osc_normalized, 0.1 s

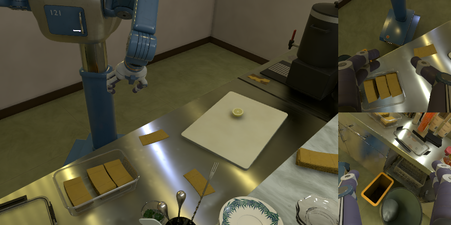R 624 -321 166, 29 81 -52, 94 -12 33, 126, tips 0 -75 146, 12 74 147, -12 74 147. L 479 291 291, -41 -33 -85, -31 93 -21, 56, tips 0 38 146, 12 -35 147, -12 -35 147. Camera 1290 490 816, -80 -5 -60, -9 100 4

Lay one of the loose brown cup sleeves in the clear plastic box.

[0.000, 0.000, 0.000, 0.000, 0.000, 0.000, -1.00, 0.000, 0.000, 0.000, 0.000, 0.000, 0.000, 0.000, 0.000, 0.000, -0.046, 0.041, -0.103, 0.028, 0.048, -0.163, 0.01, 0.000, 0.000, 0.000, 0.000, 0.000, 0.000, 0.000, 0.000, 0.000]
